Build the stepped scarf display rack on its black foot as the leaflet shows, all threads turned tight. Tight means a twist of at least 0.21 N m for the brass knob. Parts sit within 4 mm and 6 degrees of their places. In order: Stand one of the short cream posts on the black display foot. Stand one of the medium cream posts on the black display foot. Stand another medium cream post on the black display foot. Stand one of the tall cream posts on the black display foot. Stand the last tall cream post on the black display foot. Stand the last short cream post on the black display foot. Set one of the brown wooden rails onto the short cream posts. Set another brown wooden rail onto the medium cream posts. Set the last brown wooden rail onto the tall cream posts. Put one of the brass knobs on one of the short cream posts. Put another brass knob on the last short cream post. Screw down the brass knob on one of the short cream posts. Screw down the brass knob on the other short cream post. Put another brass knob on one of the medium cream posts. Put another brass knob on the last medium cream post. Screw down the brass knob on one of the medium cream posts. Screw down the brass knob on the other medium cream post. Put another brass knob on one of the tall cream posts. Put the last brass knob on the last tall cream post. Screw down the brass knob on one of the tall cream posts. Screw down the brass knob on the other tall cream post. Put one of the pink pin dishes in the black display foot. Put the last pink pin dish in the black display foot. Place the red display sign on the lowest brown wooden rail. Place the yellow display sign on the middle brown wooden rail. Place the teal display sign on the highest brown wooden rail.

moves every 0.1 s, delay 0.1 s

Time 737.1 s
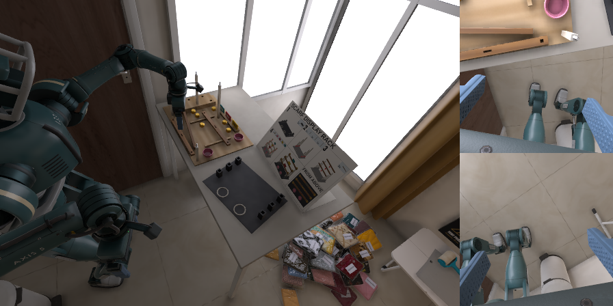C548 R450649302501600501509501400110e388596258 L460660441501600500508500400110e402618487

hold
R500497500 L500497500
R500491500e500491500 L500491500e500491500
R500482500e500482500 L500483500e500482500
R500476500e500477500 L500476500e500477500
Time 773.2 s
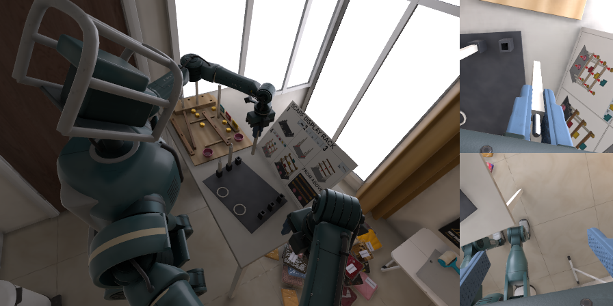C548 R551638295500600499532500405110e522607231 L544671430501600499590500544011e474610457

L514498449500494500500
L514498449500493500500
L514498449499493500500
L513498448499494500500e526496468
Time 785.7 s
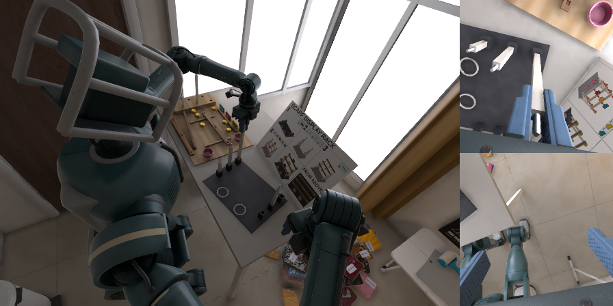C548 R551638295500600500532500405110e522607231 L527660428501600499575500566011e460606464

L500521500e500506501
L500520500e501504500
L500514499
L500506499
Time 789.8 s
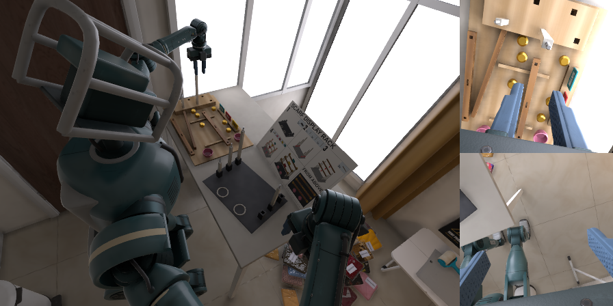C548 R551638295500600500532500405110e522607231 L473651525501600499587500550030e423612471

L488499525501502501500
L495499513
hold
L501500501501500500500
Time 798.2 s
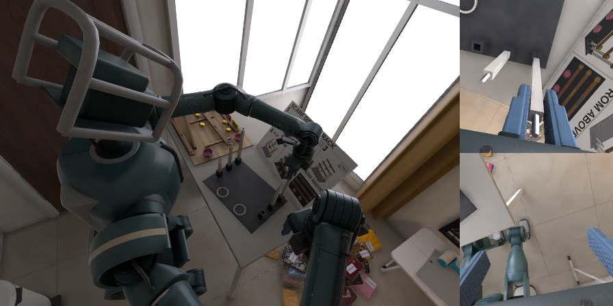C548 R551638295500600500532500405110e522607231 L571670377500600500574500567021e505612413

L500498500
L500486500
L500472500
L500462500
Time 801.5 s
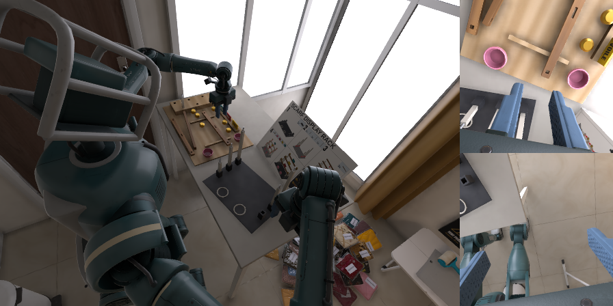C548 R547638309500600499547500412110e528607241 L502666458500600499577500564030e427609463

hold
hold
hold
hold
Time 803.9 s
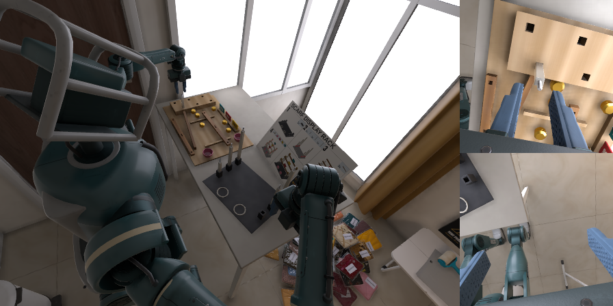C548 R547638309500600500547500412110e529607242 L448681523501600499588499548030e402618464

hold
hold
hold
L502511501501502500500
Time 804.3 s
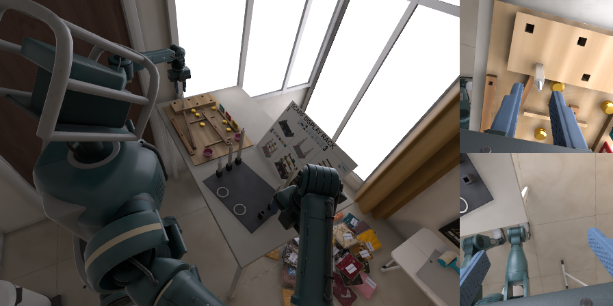C548 R547638309500600500547500412110e529607242 L448681523501600499588500548030e402618464

L503523502501504500500
L502530501
L501530501500501500500
L500528500
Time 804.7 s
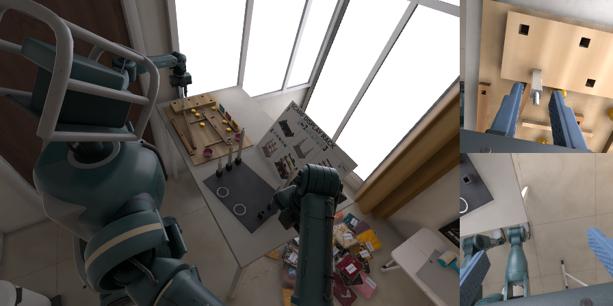C548 R547638309500600500547500412110e529607242 L449691524501600500589499545030e404620464

L500522500
L499513500
L500504500
hold
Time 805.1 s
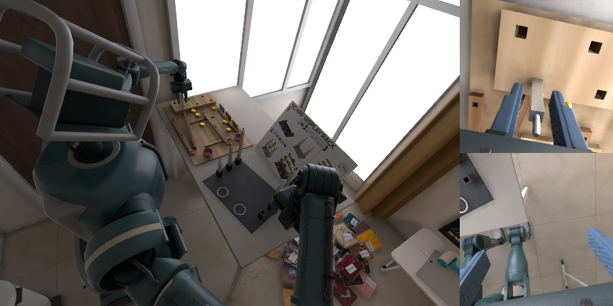C548 R547638309500600500547500412110e529607242 L449699524501600500589499545030e407624464

L500499500500500500470
L500500500
hold
hold
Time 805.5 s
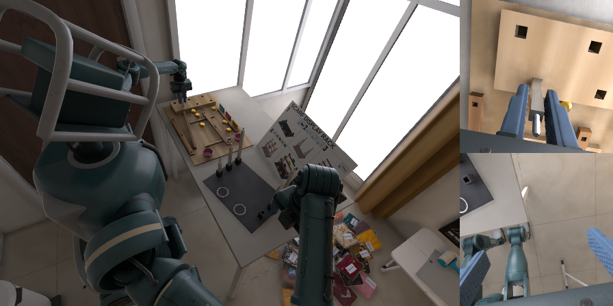C548 R547638309500600500547500412110e529607242 L449698524501600500589499545014e407624464

hold
hold
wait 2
L500481500
L502463498500501500500
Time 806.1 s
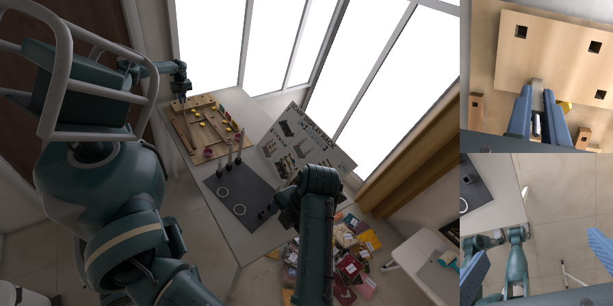C548 R547638309500600499547500412110e529607242 L449698524501600500589499545011e407624464

L507464488500503500500
L515476475500505500500
L521482465500508500500
L525483458499509500500
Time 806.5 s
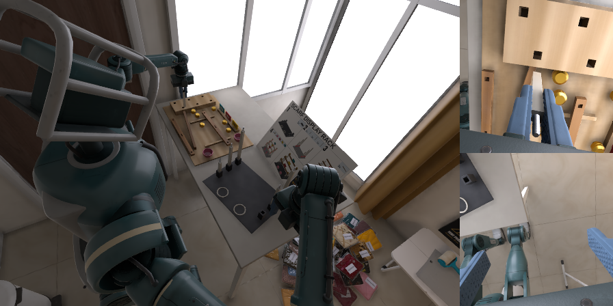C548 R547638309500600499547500412110e529607242 L453684517501600501592499539011e401619464

L527483454499510500500
L528483454499510500500e499493499
L528483454499511500500e503493500
L528484453499511500500e507494501
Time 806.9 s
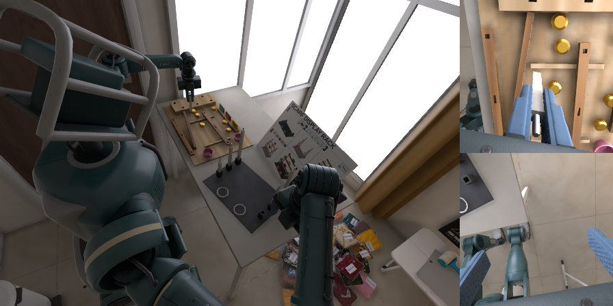C548 R547638309500600499547500412110e529607242 L465676497501600501597499525011e397617463

L528484453499510500500e510494501
L528483454499510500500
L528483454499510500500
L528483454499510500500
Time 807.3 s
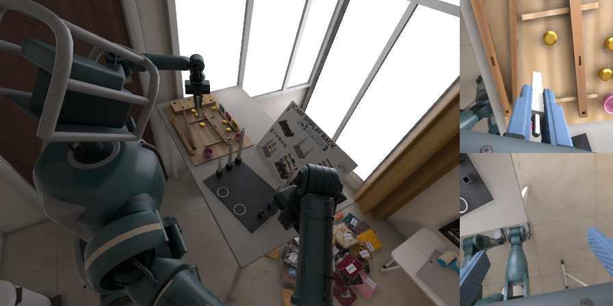C548 R547638309500600499547500412110e529607242 L477669477501600500600499510011e402614464

L527484454499510500500
L527483454500511500500
L528483455500511500500
L528483454499510500500e534487496
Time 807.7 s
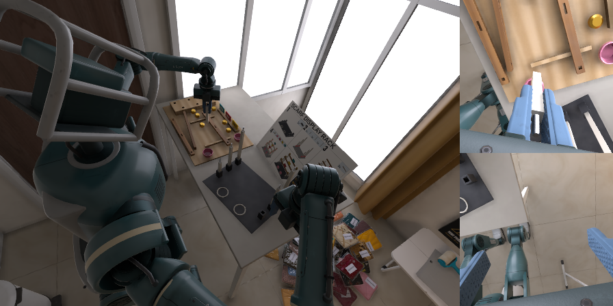C548 R547638309500600499547500412110e529607242 L489662457501600500600499493011e412611464

L527484454499510500500e534485494
L528483454500510500500
L528483454500511500500
L528483454499511499500
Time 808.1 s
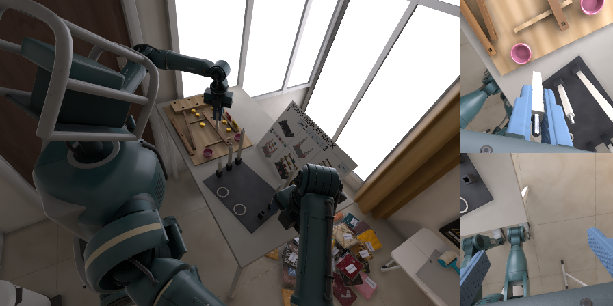C548 R547638309500600499547500412110e529607242 L501655437500600500598500478011e428605462

L527484454499510499500
L527488454500510500500
L527501454500510500500e539493478
L527515456500510500500
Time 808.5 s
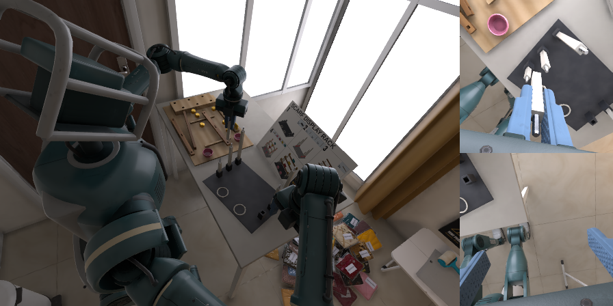C548 R547638309500600499547500412110e529607242 L513649417500600499593500463011e445601455

L526523457500510499500
L525526457500510499500
L525526457500510499500
L526526458500510500500
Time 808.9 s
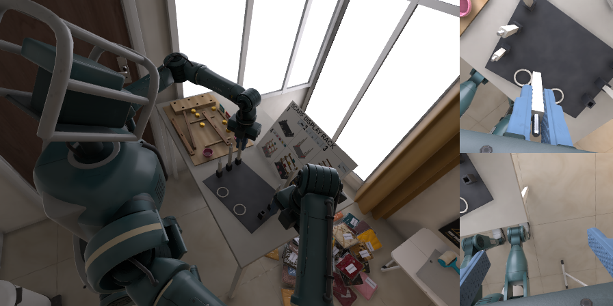C548 R547638309500600499547500412110e529607242 L524659398500600499586500450011e462603444

L526526458500509500500
L525526458500509499500
L525526457499510499500
L526526457500510499500
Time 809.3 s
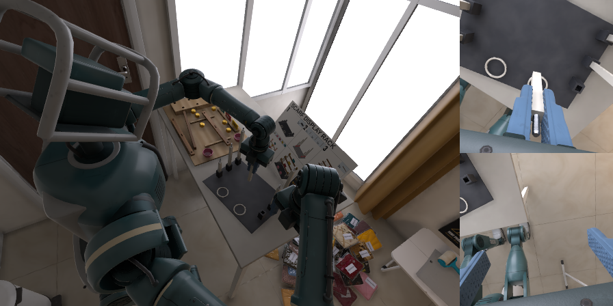C548 R547638309500600499547500412110e529607242 L536670380499600499578500438011e476610429

L526525458500510499500
L524524460500509499500
L520519468500507499500
L514513477500505499500
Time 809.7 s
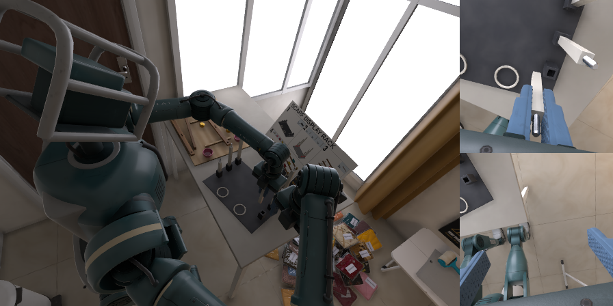C548 R547638309500600499547500412110e529607242 L546681362499600499569500428011e486617409

L507506489500503499500
hold
L501500501
hold
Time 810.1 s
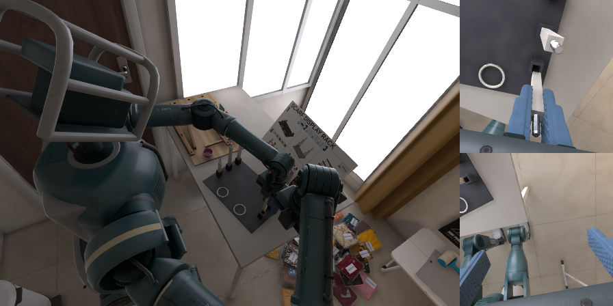C548 R547638309500600499547500412110e529607242 L549683357500600499566499425011e488620401

hold
L499506500
L499511499
L499512500
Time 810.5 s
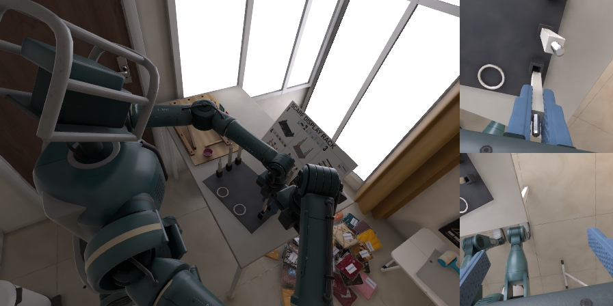C548 R547638309500600500547500412110e529607242 L549685357500600499566500425011e488621401

L500509501
L501506501
L501505501
L500505500
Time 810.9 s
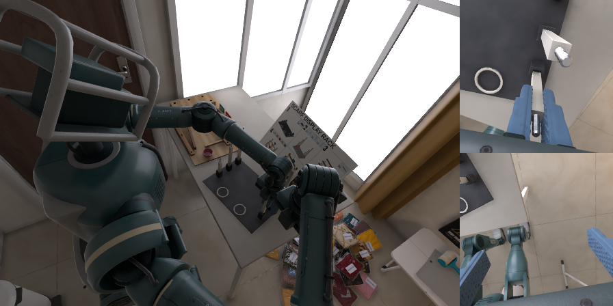C548 R547638309500600500547500412110e529607242 L549689358500600499566499425011e488623401

L500507500
L500513500
L500519500
L500521500
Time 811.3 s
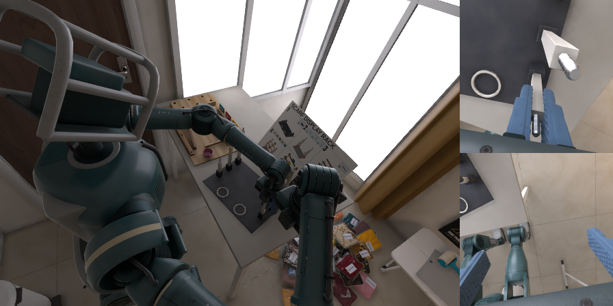C548 R547638309500600500547500412110e529607242 L549693358500600499566499425011e488625400

L500518500
L500510500
hold
hold
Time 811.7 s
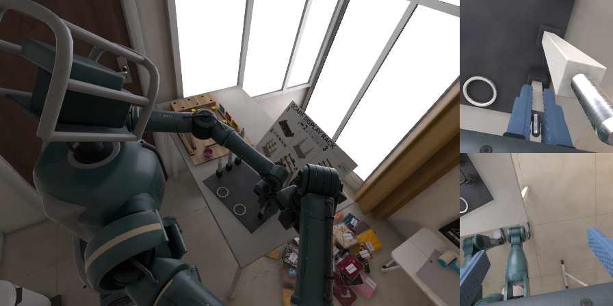C548 R547638309500600500547500412110e529607242 L549699358500600499566499425011e488629399

hold
L500501500500500501515
hold
L500500500
hold
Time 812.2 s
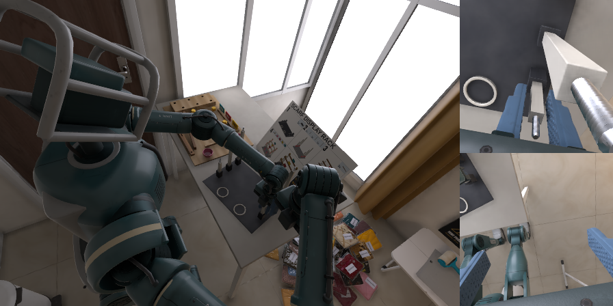C548 R547638309500600500547500412110e529607242 L549700358499600499566500425026e488629398

L500497500
L500485500
L500472500
L500464500
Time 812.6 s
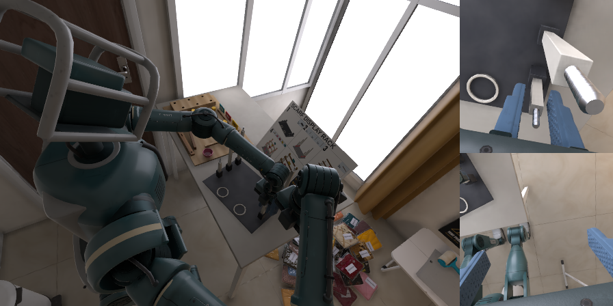C548 R547638309500600500547500412110e529607242 L549695358499600499566500425026e488628399

L500465501500499500500
L499476501
L496487504500498500509
Re500500500 L485493517500493500500e494489528
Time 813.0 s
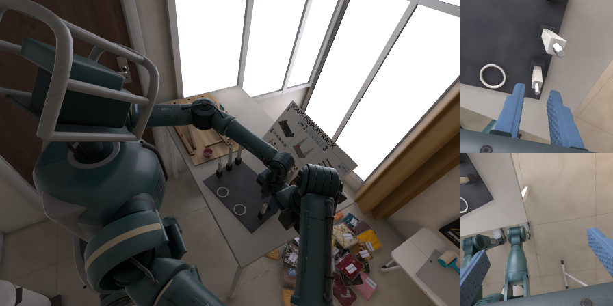C548 R547638309500600500547500412110e529607242 L549683358500600499567500426026e488620401

L472493531500487500500
L464495538499483501500
L462498540499482501500
L462500540500482501500
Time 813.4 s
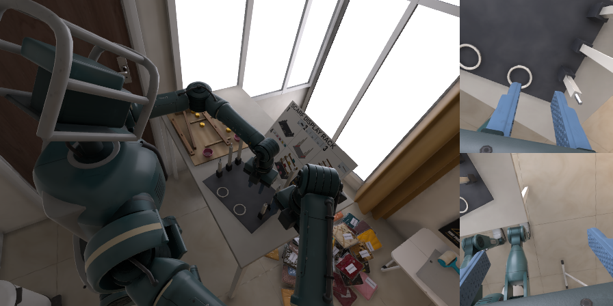C548 R547638309500600500547500412110e529607242 L537680371500600499580499441035e483615419

L461501540500482501500
L461501540500482501500
L461501541500482501500
L461500541500482501500
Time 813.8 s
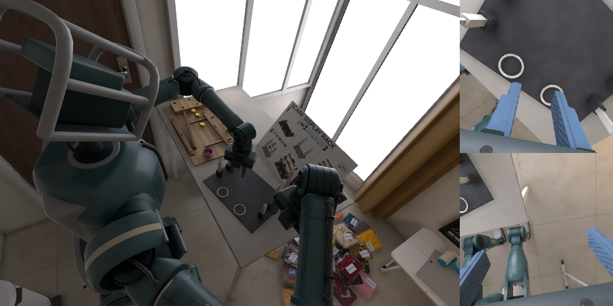C548 R547638309500600500547500412110e529607242 L520680388500600499593499464035e469613439

L461501540500482502500
L462503540500482502500e456497530
L462506540501482501500e455498526
L462509540501482501500e453502523
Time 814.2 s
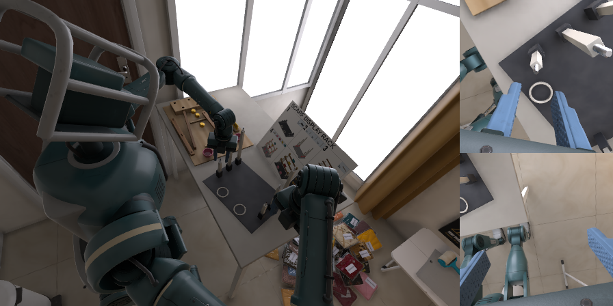C548 R547638309500600500547500412110e529608242 L503681406500600499600500490035e451612454

L462513539500483501500
L463518538500483501500
L465521536500484501500
L466523535500484501500
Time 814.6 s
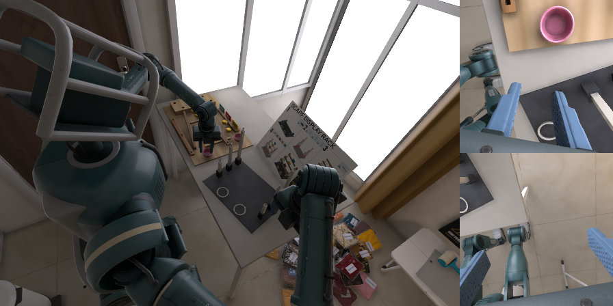C548 R547638309500600500547500412110e529607241 L487687422499600499599501516035e429614462

L465524536500484500500
L465524536501485500500
L467523534501485501500
L474518527500488501500
